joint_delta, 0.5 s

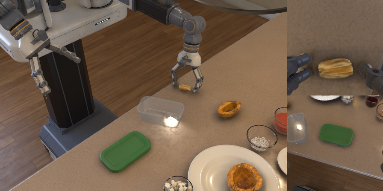R joints 28 113 29 30 -87 49, 555 -299 282, 57 26 -78, 35 -94 -6, 126, tips 0 -75 146, 12 74 147, -12 74 147. L joints 6 85 146 18 -79 10, 645 154 19, 14 -29 -95, -95 -32 -4, 66, tips 0 42 146, 12 -41 146, -12 -42 146. Torso joints 705. Camera 1299 -592 873, -57 46 -67, 66 75 -4

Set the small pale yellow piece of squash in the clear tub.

L500500500500500500477t500488500i500512500m500512500
